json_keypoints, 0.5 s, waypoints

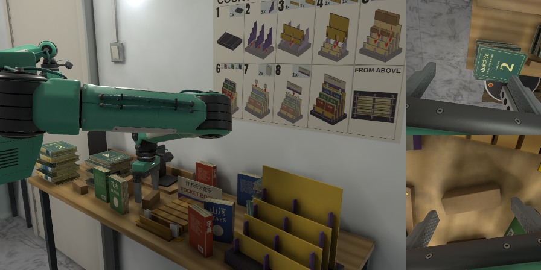R 491 -74 821, -2 1 -100, -91 -41 2, 110. L 442 491 1096, 1 0 -100, 0 -100 0, 110. Base. Camera -147 -945 1283, 70 67 -24, 69 -73 -1
{"right": {"points": [493.4, -75.2, 940.6, 550.1, -47.5, 819.6, 431.7, -101.2, 821.7]}, "left": {"points": [441.1, 491.0, 1215.7, 442.3, 425.8, 1095.8, 442.2, 555.8, 1095.6]}, "base": [0.0, 0.0, 0.000]}

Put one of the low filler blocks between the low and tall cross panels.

{"right": {"points": [493.2, -75.2, 938.6, 534.9, -54.3, 817.8, 446.6, -94.4, 819.4]}, "left": {"points": [441.1, 490.8, 1215.9, 442.3, 425.7, 1095.9, 442.2, 555.7, 1095.8]}, "base": [0.1, -0.1, 0.000]}
